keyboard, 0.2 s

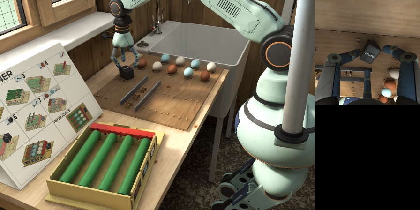R -149 568 1217, -1 100 0, 76 0 65, 68, tips 0 -29 146, 43 25 146, -42 24 147. Base. Camera 650, 0 55 84, 100 0 0

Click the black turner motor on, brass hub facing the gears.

> f12 s1 x1
